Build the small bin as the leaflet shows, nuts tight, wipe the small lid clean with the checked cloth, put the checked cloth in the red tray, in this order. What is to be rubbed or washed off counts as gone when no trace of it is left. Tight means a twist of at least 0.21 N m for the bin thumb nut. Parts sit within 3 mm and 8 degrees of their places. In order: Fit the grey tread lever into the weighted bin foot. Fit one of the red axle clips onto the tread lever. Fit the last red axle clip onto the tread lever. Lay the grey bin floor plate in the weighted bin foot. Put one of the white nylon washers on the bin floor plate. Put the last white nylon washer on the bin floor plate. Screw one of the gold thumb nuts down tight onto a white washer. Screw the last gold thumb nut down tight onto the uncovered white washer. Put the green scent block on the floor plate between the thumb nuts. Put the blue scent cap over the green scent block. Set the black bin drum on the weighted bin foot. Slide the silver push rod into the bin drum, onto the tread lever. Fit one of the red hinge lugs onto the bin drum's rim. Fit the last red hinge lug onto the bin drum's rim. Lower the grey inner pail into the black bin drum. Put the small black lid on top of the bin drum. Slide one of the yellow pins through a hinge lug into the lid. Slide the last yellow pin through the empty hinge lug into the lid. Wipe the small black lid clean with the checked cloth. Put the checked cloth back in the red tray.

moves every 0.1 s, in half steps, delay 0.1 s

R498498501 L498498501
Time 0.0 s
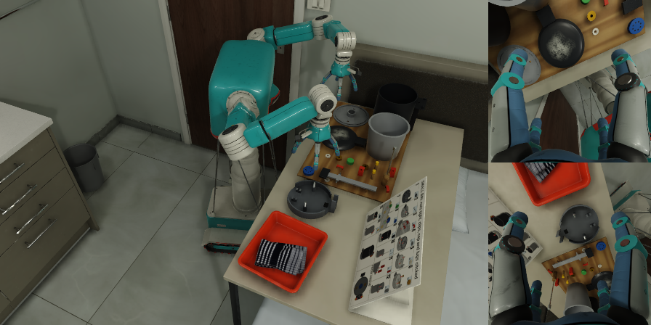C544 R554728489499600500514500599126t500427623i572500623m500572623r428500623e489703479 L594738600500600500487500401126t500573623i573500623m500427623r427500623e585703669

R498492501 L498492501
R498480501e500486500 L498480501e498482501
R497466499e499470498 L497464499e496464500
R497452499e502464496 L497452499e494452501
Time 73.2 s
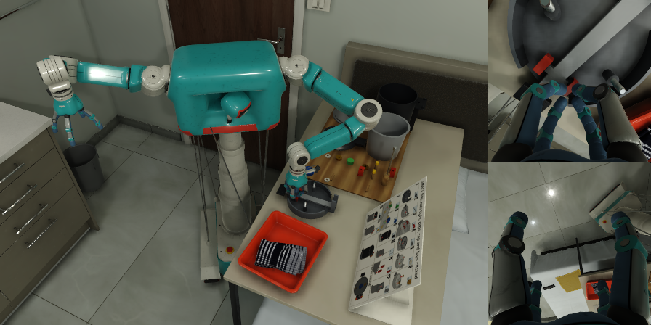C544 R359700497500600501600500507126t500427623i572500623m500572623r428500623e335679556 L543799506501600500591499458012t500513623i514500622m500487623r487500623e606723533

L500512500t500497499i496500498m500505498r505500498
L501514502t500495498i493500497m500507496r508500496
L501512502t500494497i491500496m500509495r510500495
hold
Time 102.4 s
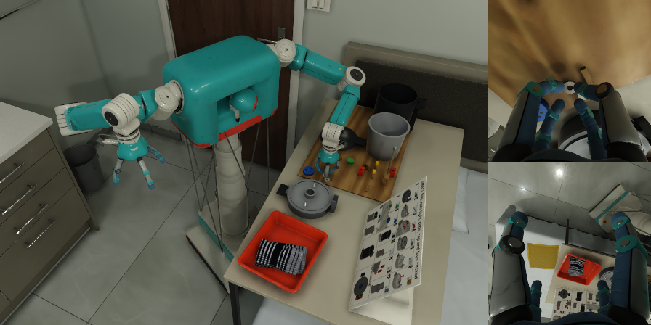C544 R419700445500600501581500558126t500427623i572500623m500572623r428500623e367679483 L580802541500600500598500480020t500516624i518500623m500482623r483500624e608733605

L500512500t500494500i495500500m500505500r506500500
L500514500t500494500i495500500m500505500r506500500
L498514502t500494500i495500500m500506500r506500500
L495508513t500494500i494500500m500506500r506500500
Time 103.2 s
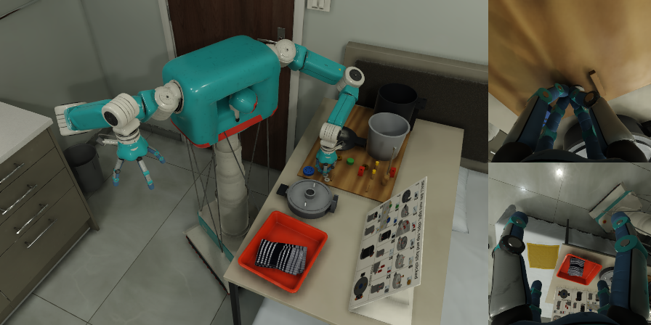C544 R419700445500600501581500558126t500427623i572500623m500572623r428500623e367679483 L578805544501600499598499480000t500506625i509500625m500492624r492500625e607734608

L489506529t500490495
L494504519t500492495i490500494m500509495r512500494
L497496506t500491494i489500493m500511494r514500493
L498482502t500490494i487500492m500512493r515500492
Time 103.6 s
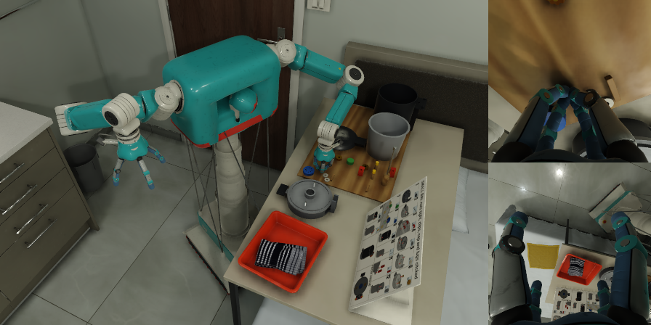C544 R419700445500600501581500558126t500427623i572500623m500572623r428500623e367679483 L577806548500600500598500480000t500505624i508500624m500494624r492500625e607735610

L500470500t500489493i485500491m500514491r517500490
L500476500t500488493i484500491m500515491r519500489
Lt500487492i483500489m500516490r520500488
Lt500493497i492500496m500507496r511500495
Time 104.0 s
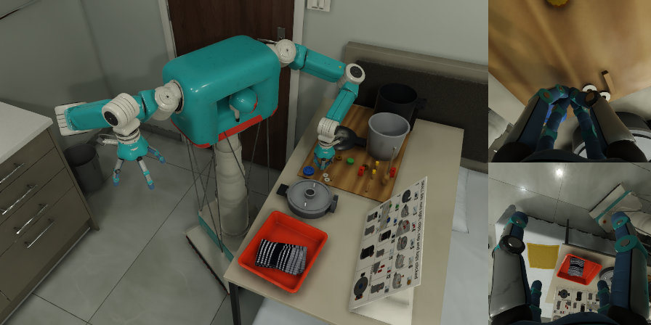C544 R419700445500600501581500558126t500427623i572500623m500572623r428500623e367679483 L577802548500600500598500480000t500505624i507500624m500494623r493500624e608733611

Lt500495497i494500497m500505497r508500496
L500494500500504500500t500495497i495500497r508500496
L500476498500526500500t500501498i500500498m500500498r502500497
L502460498500550500500t500512499i510500499m500489499r490500498e511466491
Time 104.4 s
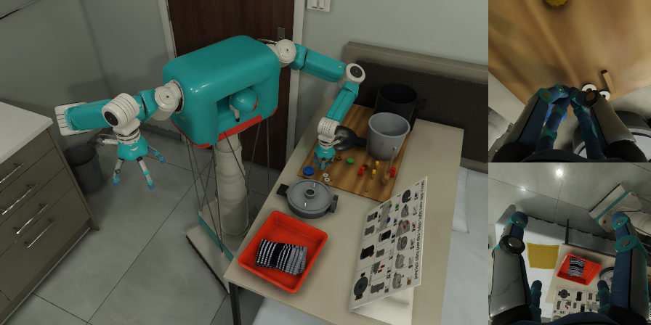C544 R419700445500600501581500558126t500427623i572500623m500572623r428500623e367679483 L577801548500600500597500476000t500505624i508500624m500493623r492500625e608733611

L502458496500568500500t500519500i516500500m500482500r483500499e513460489
L503466494500574500500t500518500i515500501r483500500e509468489
L503486494500574500500i511500500r488500500e505480489
L502504498500566500500t500504499i505500500
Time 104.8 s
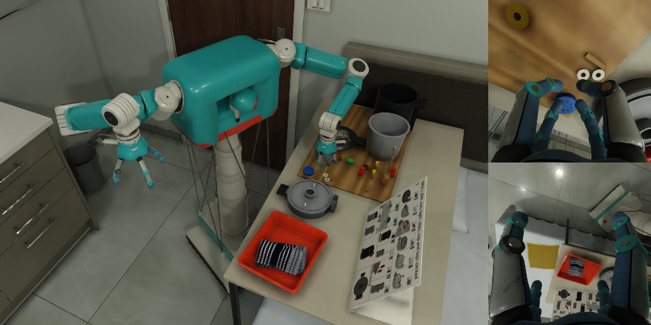C544 R419700445500600501581500558126t500427623i572500623m500572623r428500623e367679483 L578794546500600500574500432031t500523624i522500624m500478623r478500624e611725608

L500506500500540500500r498500500
hold
L500498500t500499500r501500500
Lr501500500
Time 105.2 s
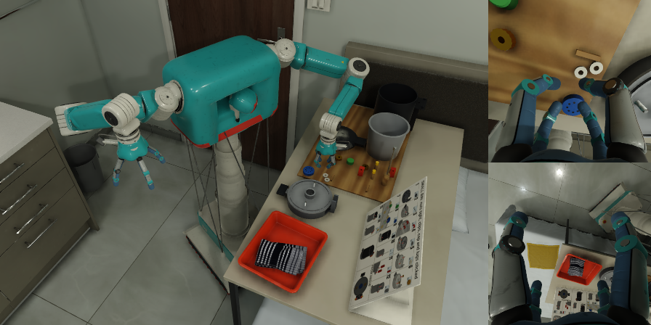C544 R419700445500600501581500558126t500427623i572500623m500572623r428500623e367679483 L578795546500600500555500416037t500525623i525500623m500475623r474500623e611724607

L500496500498500498500
L501482492489500491500
L505472485478500484500
L508490481474500482500
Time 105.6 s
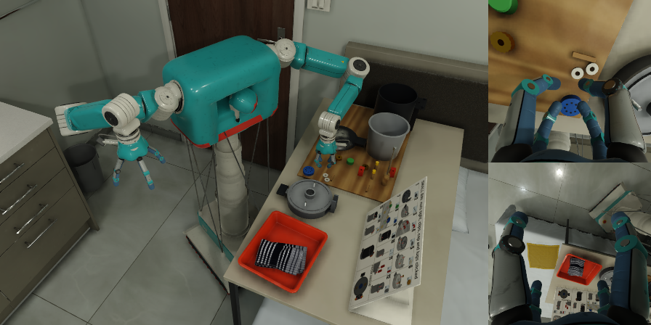C544 R419700445500600501581500558126t500427623i572500623m500572623r428500623e367679483 L578793544504600495555493417036t500524623i525500623m500475623r475500623e611724608

L506516481476500482500
L503518488485500487500
hold
L500498500498500500500
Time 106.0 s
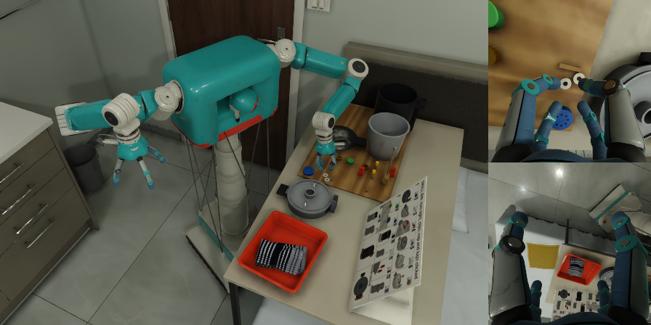C544 R419700445500600501581500558126t500427623i572500623m500572623r428500623e367679483 L580795541515597481553476419036t500524623i525500623m500475623r475500623e611726609

hold
hold
L498510502t500497500i495500500m500505500r505500500
L498524502t500496500
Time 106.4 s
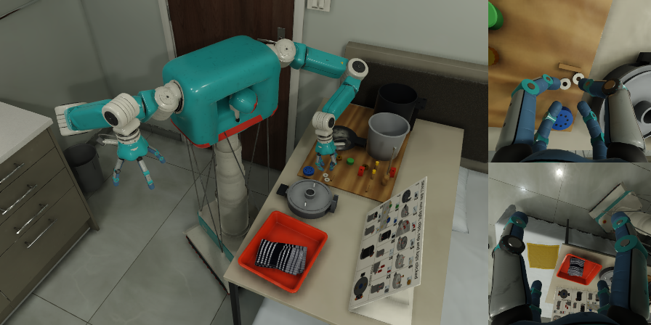C544 R419700445500600501581500558126t500427623i572500623m500572623r428500623e367679483 L580795541514597480553476419036t500524623i525500623m500475623r475500623e611726610

L498530502t500496500i494500500m500505500r506500500
L498528502t500496501i494500500m500506500r506500500
L500516502t500496501i494500500m500505500r506500500
L500504502t500495500i494500500m500506500r506500500
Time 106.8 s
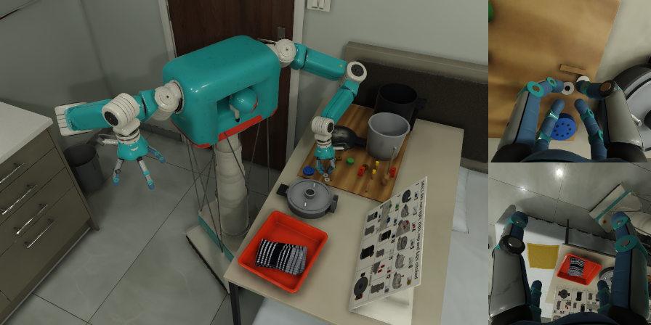C544 R419700445500600501581500558126t500427623i572500623m500572623r428500623e367679483 L580802541514597480553476419024t500519623i518500624m500481623r482500624e609730610

L500506502t500494500i494500500m500506500r506500500
L498512502t500494500i494500500m500506500r506500500
L498516500t500494500i494500500m500506500r506500500
L500514502t500494499i494500499m500506499r506500499
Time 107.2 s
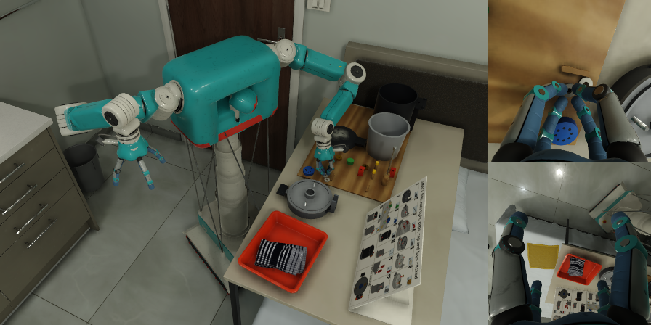C544 R419700445500600501581500558126t500427623i572500623m500572623r428500623e367679483 L580804541514597480553476419011t500513624i512500624m500488624r488500624e609731610

L501508510t500494499i493500499m500506499r507500499
L502502520t500495499i494500499m500505500r506500499
L505502528t500495500i494500500r504500500e504490518
L505502530t500497499i497500498m500502499r503500498
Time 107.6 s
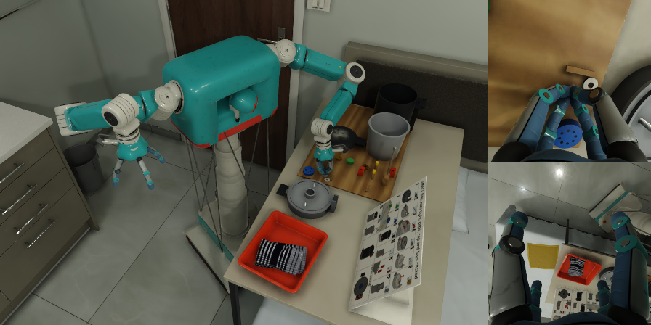C544 R419700445500600501581500558126t500427623i572500623m500572623r428500623e367679483 L580805543514597480553475419002t500508624i508500624m500493624r492500624e609732612

L505502530t500495497i491500495m500507496r509500495
L505502528t500494497i490500495m500508496r510500496
L502500516
L501496506i491500496r509500496
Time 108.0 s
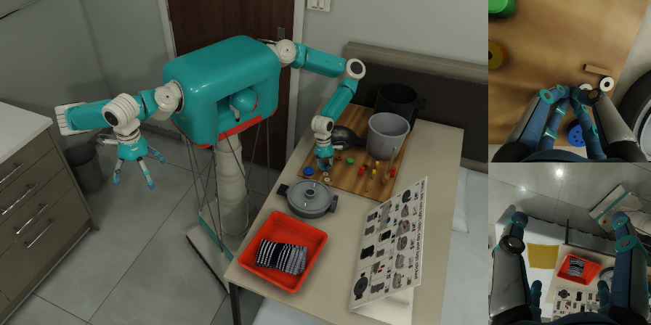C544 R419700445500600501581500558126t500427623i572500623m500572623r428500623e367679483 L581806549514597480553476419001t500507624i507500624m500493624r493500624e610730616

L500482502
L500470500
L500476500
hold
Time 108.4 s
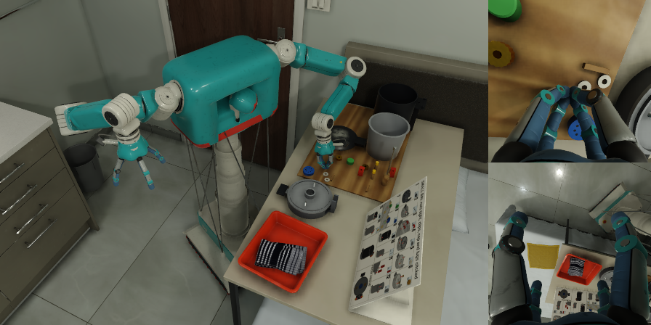C544 R419700445500600501581500558126t500427623i572500623m500572623r428500623e367679483 L581802549514597480553476419001t500507624i507500625m500493624r493500625e610728617

Lt500495497m500507496
hold
L498494500502502500500i492500495r508500495
L498472496511512505500t500501498i498500497m500500498r501500497
L499452492521524510500t500511500i510500499m500489500r490500499
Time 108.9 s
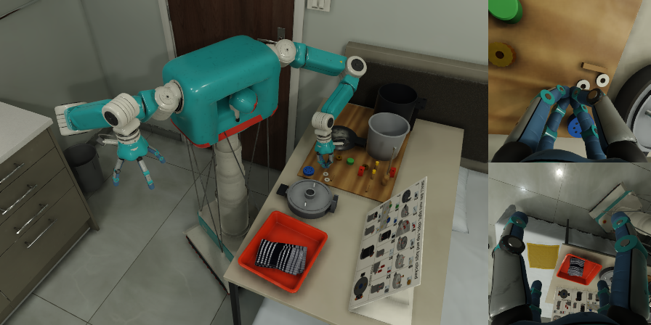C544 R419700445500600501581500558126t500427623i572500623m500572623r428500623e367679483 L581801549513597482552477417001t500507624i507500624m500493624r493500624e610727617

L503462488527532513500t500517499i517500499m500482499r482500499
L501486486528534515500t500516500i517500500m500483500r483500500
L499496492519522512500t500509500i512500500
L498498498507508505500m500495500
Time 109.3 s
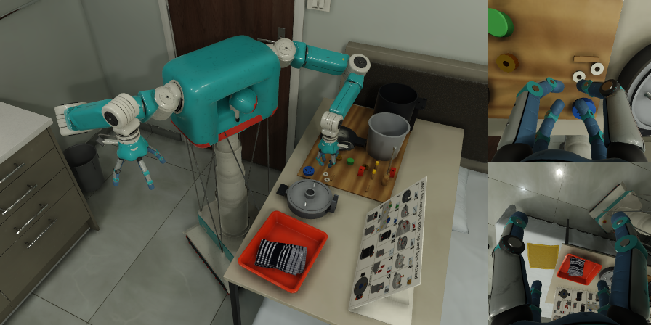C544 R419700445500600501581500558126t500427623i572500623m500572623r428500623e367679483 L581795547501600499533498406032t500523623i521500623m500478623r478500623e612721609

Lr498500500
hold
L500500498t500495500i496500500m500504500r505500500
L499510492i495500500
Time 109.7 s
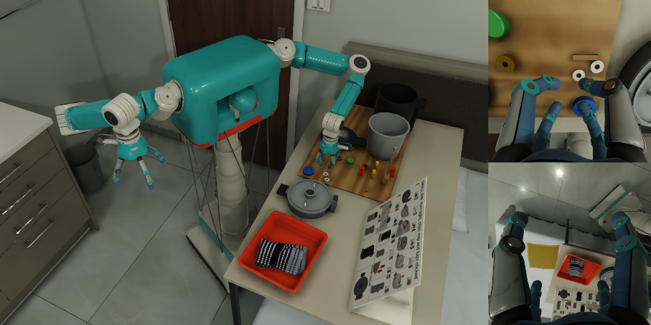C544 R419700445500600501581500558126t500427623i572500623m500572623r428500623e367679483 L580795547500600500532500405036t500525623i525500623m500475623r475500623e612721608

L499522486t500494500m500504500r505500500
L498528482t500495500i495500500m500504500r506500500
L498528482t500495500i495500500m500504500r506500500
L499516490t500495500i495500500m500504500r506500500
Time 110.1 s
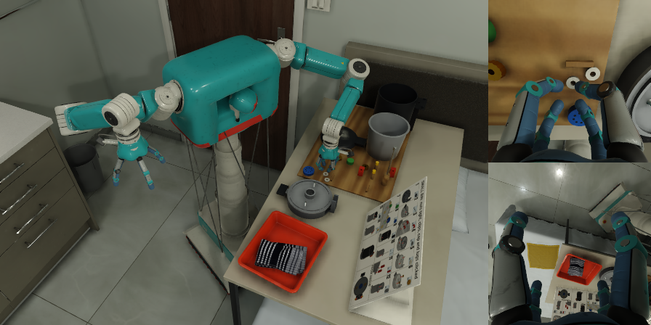C544 R419700445500600501581500558126t500427623i572500623m500572623r428500623e367679483 L580800543500600500532500405025t500518623i520500623m500480623r481500623e611724605

L500506498t500495500i495500500m500505500r506500500
L500506500t500495500i495500500m500505500r506500500
L498512500t500495500i495500500m500505500r506500500
L500514500t500495500i494500500m500505500r506500499
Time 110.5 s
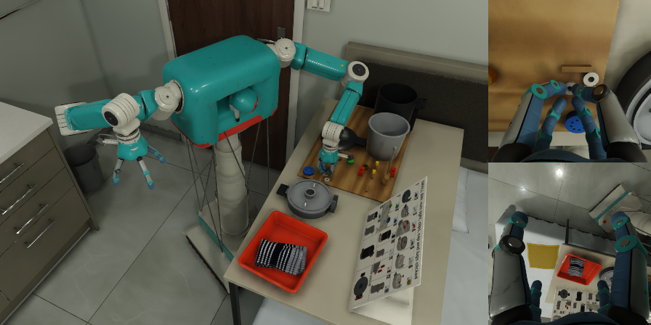C544 R419700445500600501581500558126t500427623i572500623m500572623r428500623e367679483 L580803542500600500532500405013t500512623i514500623m500485623r488500624e610726604

L500514502t500495500i494500500m500505500r506500499
L495508513t500494500i494500500m500505500r506500500
L490502521t500495500i498500500m500503500r505500500
L489504527t500493496i488500493m500509495r510500494
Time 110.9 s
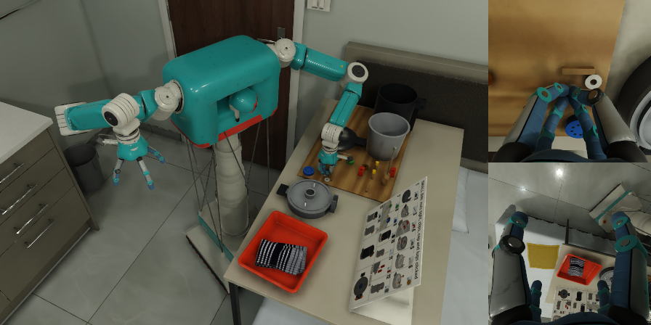C544 R419700445500600501581500558126t500427623i572500623m500572623r428500623e367679483 L580805543500600499532499405004t500507624i510500625m500490624r493500624e609727604

L489504527t500481485i471500477m500526480r526500478
L494502521t500468472i459500459m500539462r539500459
L497498510t500466469i457500454m500539459r540500455e502494500
L498486504m500537461r539500456
